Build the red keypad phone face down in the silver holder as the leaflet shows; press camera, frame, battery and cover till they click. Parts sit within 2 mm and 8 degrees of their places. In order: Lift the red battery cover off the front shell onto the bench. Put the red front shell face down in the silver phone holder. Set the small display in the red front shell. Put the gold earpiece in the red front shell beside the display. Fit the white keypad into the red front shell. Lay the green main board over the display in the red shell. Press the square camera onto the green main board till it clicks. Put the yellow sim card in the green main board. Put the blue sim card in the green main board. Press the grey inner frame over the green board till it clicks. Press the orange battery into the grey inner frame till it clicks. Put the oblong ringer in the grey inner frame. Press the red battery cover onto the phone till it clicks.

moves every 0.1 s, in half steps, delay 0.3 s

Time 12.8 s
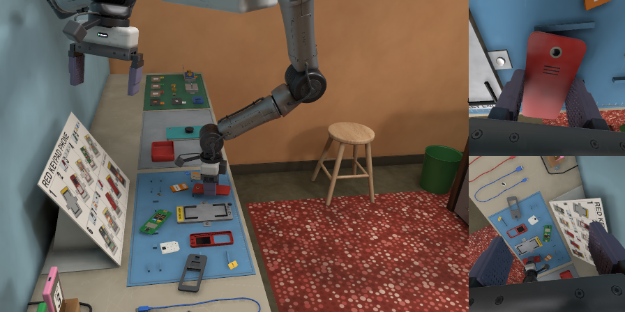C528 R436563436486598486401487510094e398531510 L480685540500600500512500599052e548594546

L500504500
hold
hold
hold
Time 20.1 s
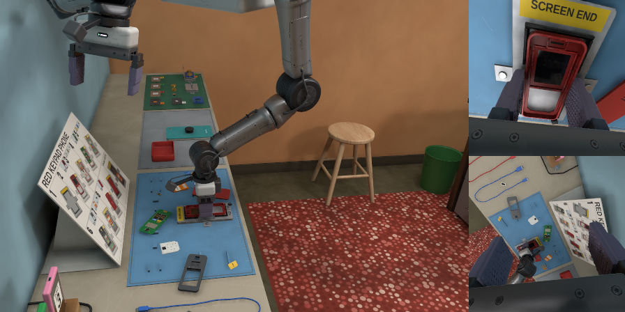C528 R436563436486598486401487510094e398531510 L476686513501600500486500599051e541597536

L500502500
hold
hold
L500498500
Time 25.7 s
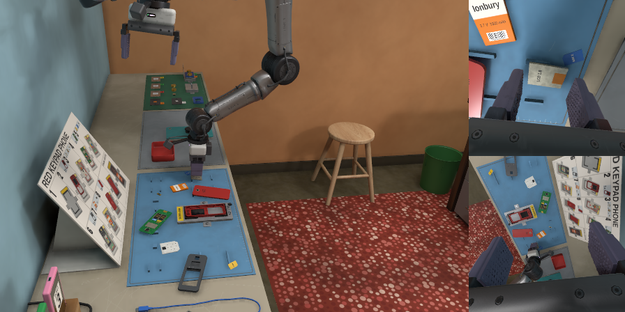C528 R448563483488598484401487495094e400531551 L465684567489599497490502599055e535598595

L498506500500500500489
hold
hold
hold
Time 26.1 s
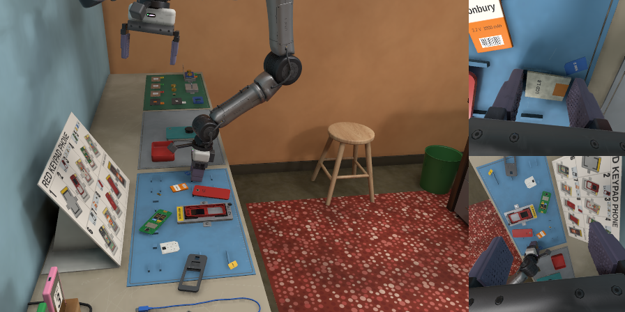C528 R448563484488598484401487495094e400531551 L465688567481598497489501599051e537598594

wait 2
L502486494500504500500
L505474482496510502500
L509472457488526503500
L511476433479544506500
L511482419469558506500
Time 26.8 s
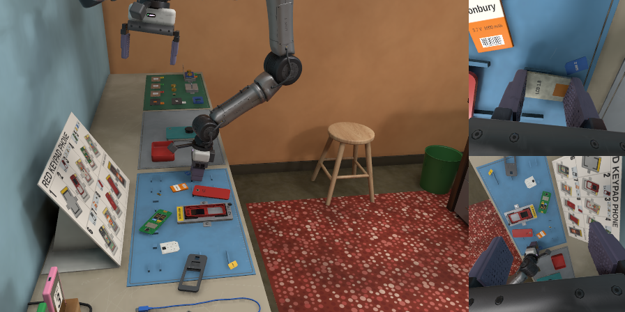C528 R448563484488598485401487495094e400531551 L465687566481598497490501600047e537598594

L509488418464566503500
L506492422466570495500
L508496420469570485500
L509498418474572480500
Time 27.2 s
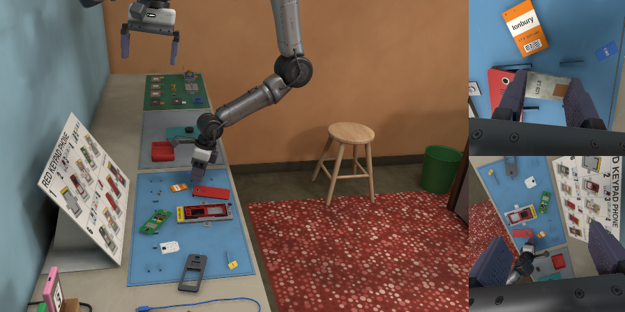C528 R448563483488598484401487495094e400531551 L467682553476596489519516597047e545597583

L506500422482572474500
L506502420497568468500
L506502422511564463500
L506506424519556465500
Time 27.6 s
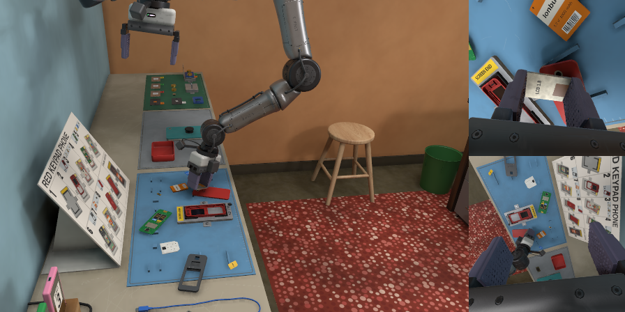C528 R448563484488598484401487495094e400531551 L469681536475595480567532567047e548594563

L505510432522546472500
L502512452515530483500
L500512472507516493500
L503512492
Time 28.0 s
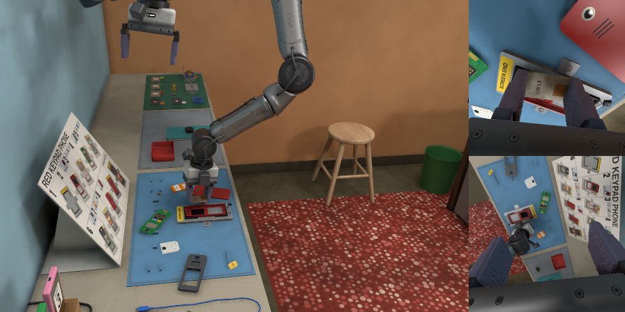C528 R448563483488598484401487495094e400531551 L470682519492599492595510528047e538588540

L500504498
hold
hold
L500502502498500500500
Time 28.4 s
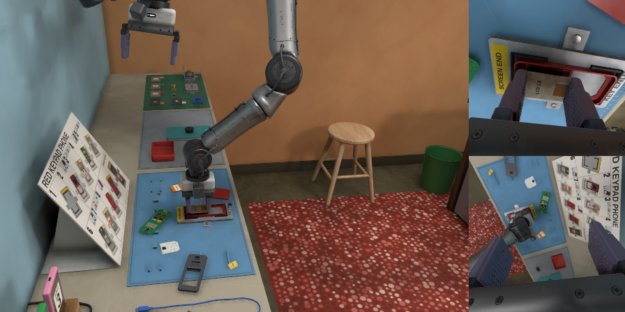C528 R448563484488598484401487495094e400531551 L471685512500600500599500514047e530587535

L498502502496500500500
L498504502
L500506500
L502506500
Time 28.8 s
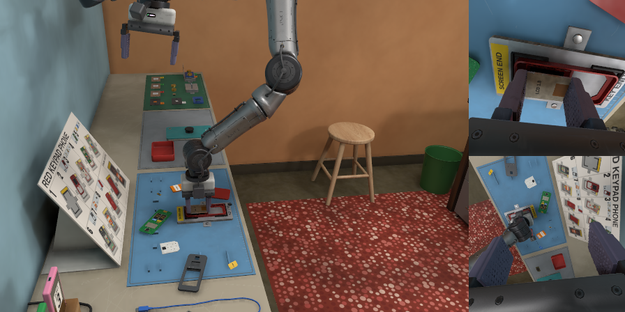C528 R448563483488598484401487495094e400531551 L471685512500600499599500514047e530587535

L500504500
L500504500
L500502498500498500506
hold
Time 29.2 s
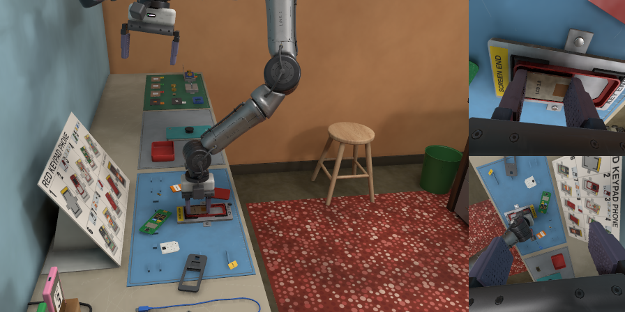C528 R448563483488598484401487495094e400531551 L471686512500600498599500514047e529587535

L500500500
hold
hold
hold
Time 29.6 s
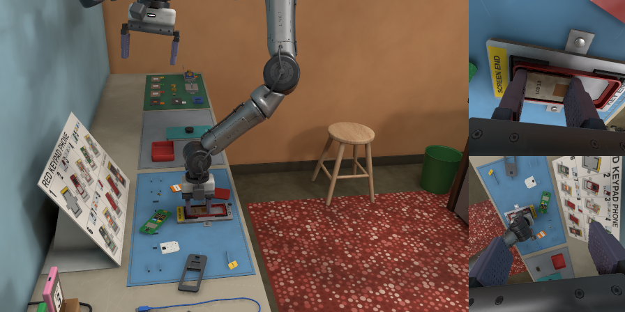C528 R448563483488598484401487495094e400531551 L471686512500600498599500515047e529587536

hold
L498494500
L498486500
L498480500
L500478500
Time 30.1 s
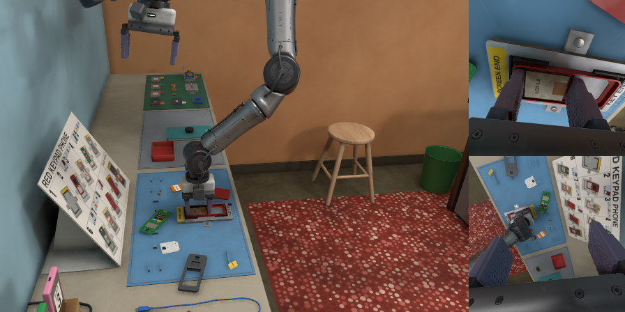C528 R448563483488598484401487495094e400531551 L471686512500600498599500515053e529587536

L502482500
L502488500
L500494500
hold
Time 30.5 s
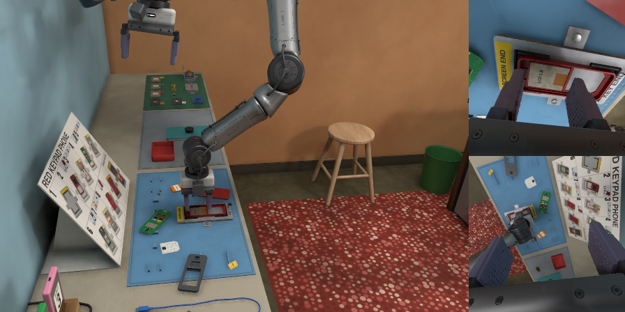C528 R448563483488598484401487495094e400531551 L470682512500600498599500515053e532586534

hold
L496488504498502502485
L487476511496506504500
L472474526485516515500
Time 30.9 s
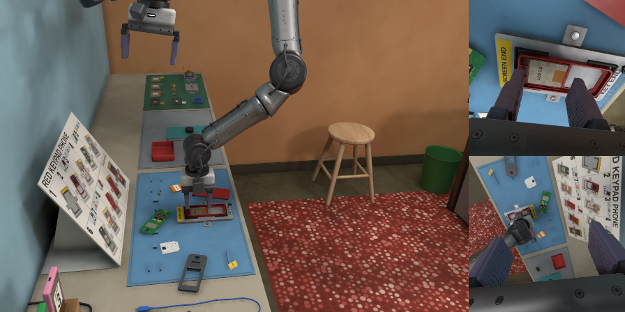C528 R448563484488598484401487495094e400531551 L471681512500600498599500515053e533586534

L455480540472528524500e528510526
L446490554470540526500e515516533
L435498561470550524500
L429502561473556514500
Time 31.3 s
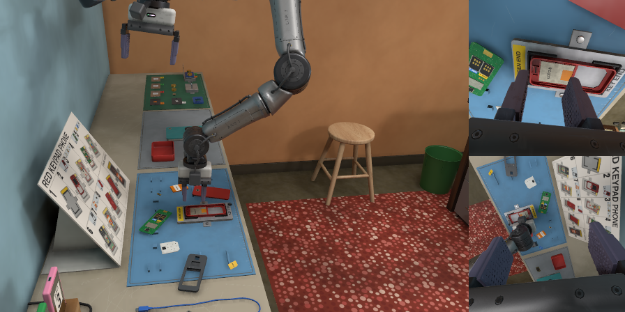C528 R448563483488598484401487495094e400531551 L466676516492599490599508506039e536586534

L431506563477558506500
L431508561476552502500
L440512553472540502500
L454514542478528502500
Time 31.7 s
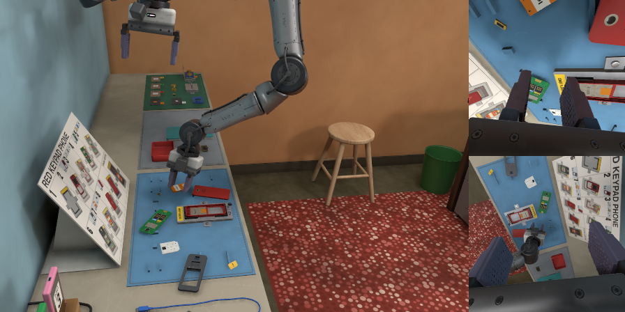C528 R448563484488598485401487495094e400531551 L452676529472593477592519466038e535589540

L472514528486516503500
L489508511
hold
hold
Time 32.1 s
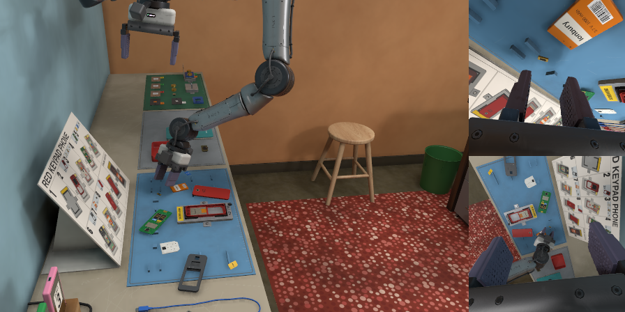C528 R448563484488598485401487495094e400531551 L441678539464588470579512440038e526592545

L500500498
L498502498500500498484
L491508491498500494500
L481516484497500490500
L476526478497500486500
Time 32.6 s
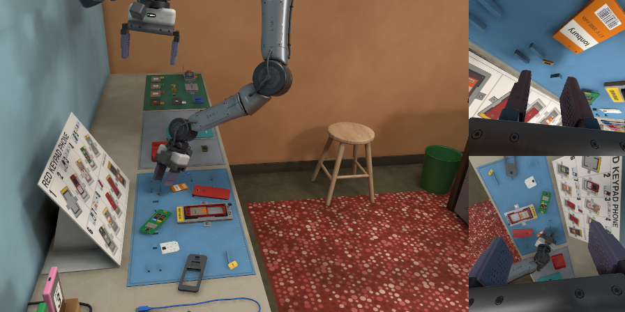C528 R448563483488598484401487495094e400531551 L440679540463587469578511438038e524593547

L478532478497500484500
L487528487499500488500
L494520496
L500512498
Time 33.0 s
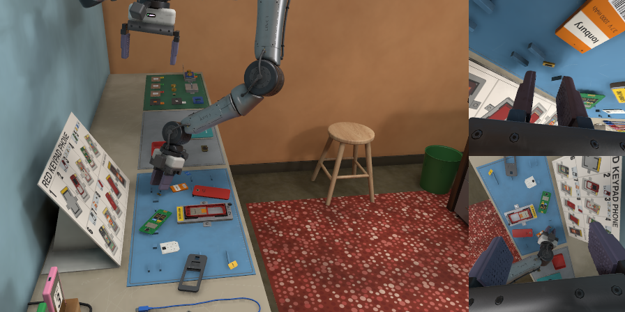C528 R448563484488598485401487495094e400531551 L436683537469589467578504438024e516593547

L500506500
hold
L500502500500500500490
hold
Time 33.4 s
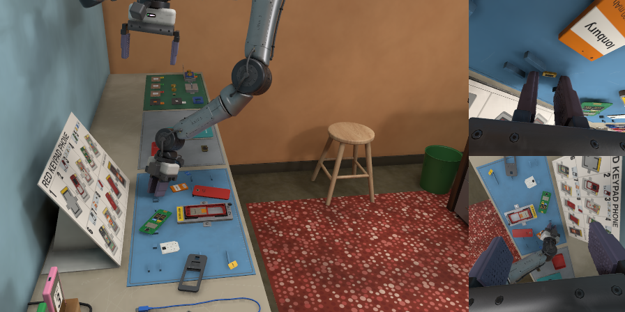C528 R448563484488598485401487495094e400531551 L435687535474591467579500438022e509593549

hold
hold
hold
hold
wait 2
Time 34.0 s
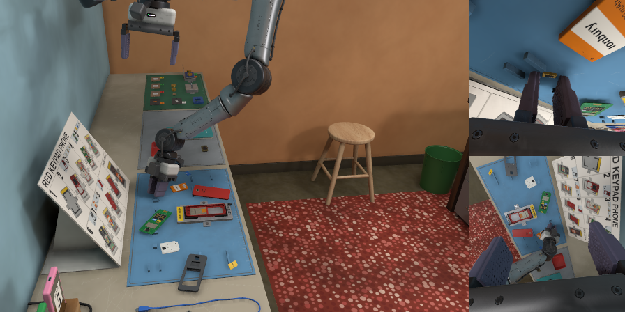C528 R448563483488598484401487495094e400531551 L435687535474591467579500438016e509593549

L504490498502496502500
L511478493506488504500
L521474484517472509500
L530476478529454516500
L536482475530442524500
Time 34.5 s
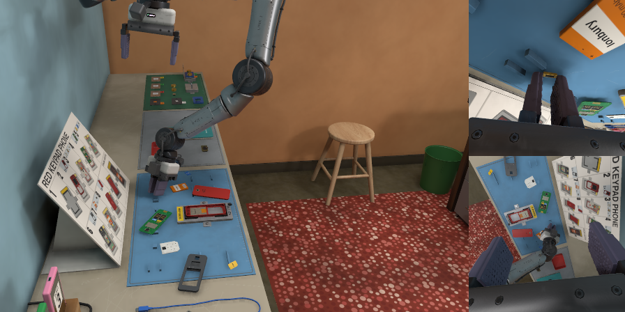C528 R448563484488598485401487495094e400531551 L435686535474591467580501440014e510593548

L536488475528436528500
L534494477526434528500
L532496476522432526500
L532496476520430522500
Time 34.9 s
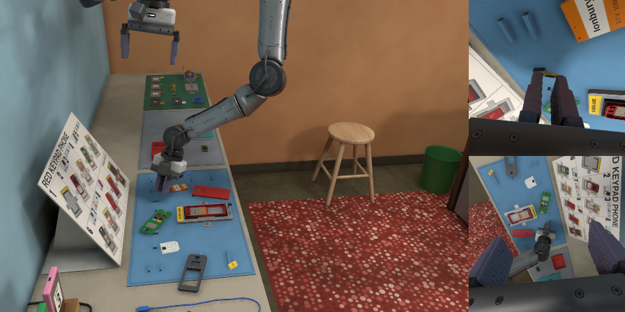C528 R448563483488598484401487495094e400531551 L442681530471592475594522474014e521593546

L532498478521430518500
L528498478521430516500
L528500478521430516500
L530500478521430512500
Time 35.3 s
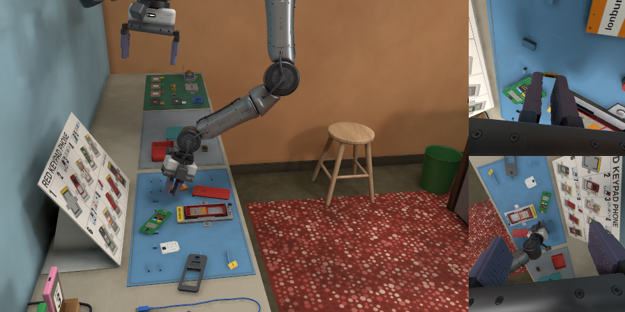C528 R448563484488598484401487495094e400531551 L449680525467591475588539528014e531594552

L532502478523432508500
L530502478528434498500
L530502478533436487500
L528502478536440477500e452504496
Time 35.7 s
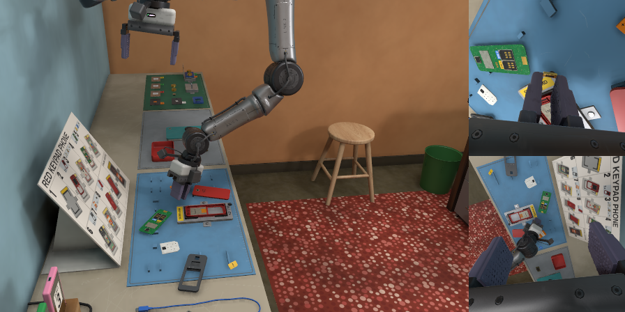C528 R448563484488598485401487495094e400531551 L455680521472592474556538573014e533596560

L526504480536444471500
L526506480535448469500
L528508478530454470500
L523512484520468480500
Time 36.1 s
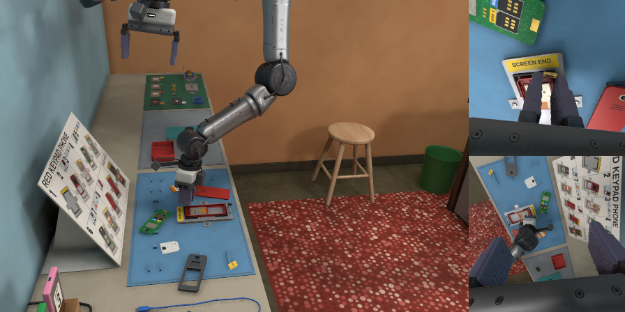C528 R448563483488598484401487495094e400531551 L462681516492599489518513598014e528597562

L515516489509482489500
L508512497
hold
hold
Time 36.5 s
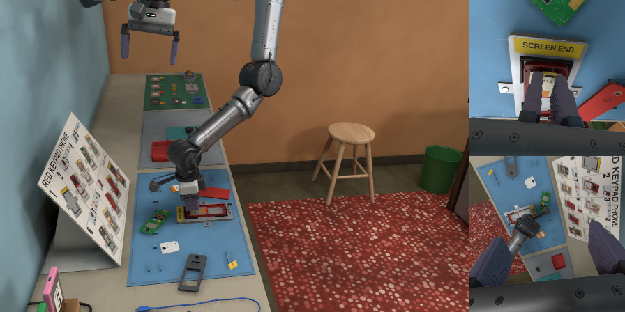C528 R448563483488598484401487495094e400531551 L467683512510599508489493599014e516596555

L500500500
hold
L500504500
L500508500500498500500
L500508500
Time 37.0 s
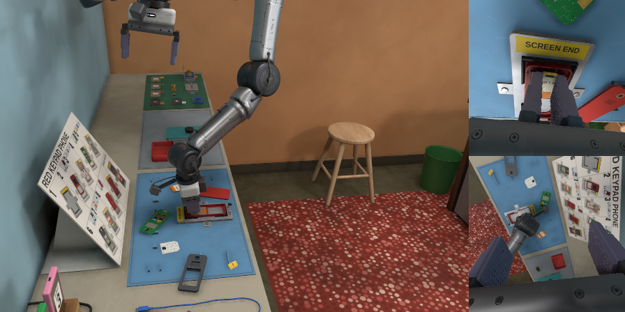C528 R448563483488598484401487495094e400531551 L467684512511599508487493599014e514595554

L500504500
L500502500
hold
L502500498
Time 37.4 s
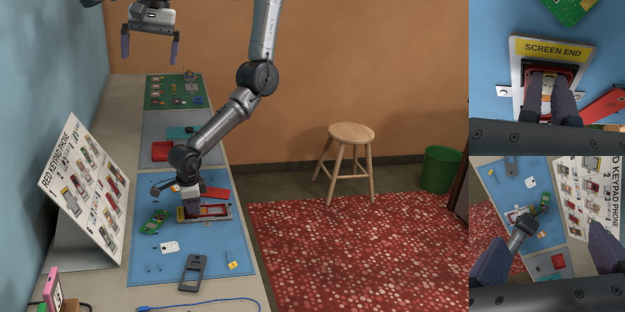C528 R448563483488598484401487495094e400531551 L468686512511599509486493599014e513595554

hold
L502500498
L502500498500500500506
hold
hold
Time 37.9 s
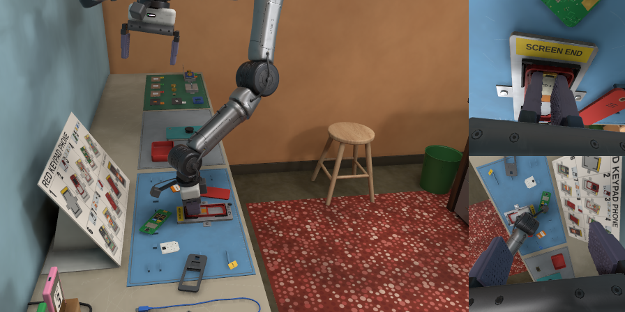C528 R448563483488598484401487495094e400531551 L468686512511599509486493599014e513595554

hold
hold
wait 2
L498494502
L500488502500500500516
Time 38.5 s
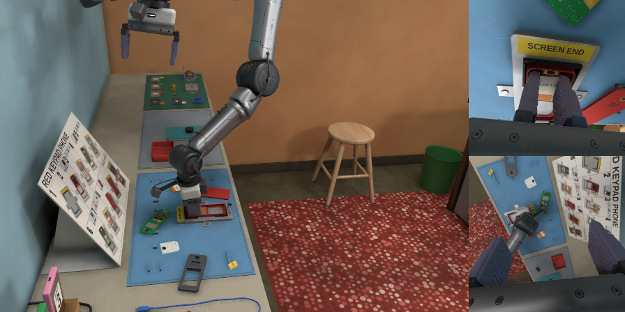C528 R448563483488598484401487495094e400531551 L468686511511599508486493599020e514595554

L500482500
L502480500
L500482500
L500486500
L498492500
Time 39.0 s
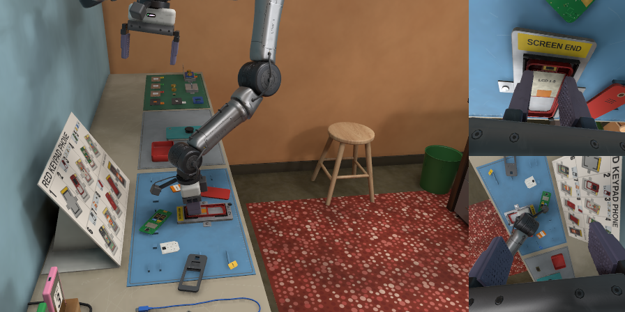C528 R448563484488598484401487495094e400531551 L468683512511599508486493599036e515595554

hold
hold
B501501500
B506505497
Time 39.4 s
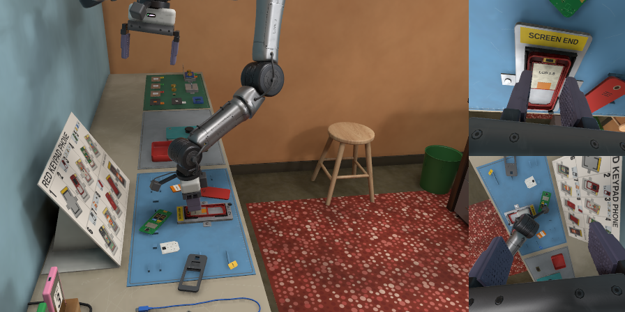C528 R448563483488598484401487495094e400531551 L468680511511599508486493599036e517596555

B516512492
B527520486
B537529481
B543535478
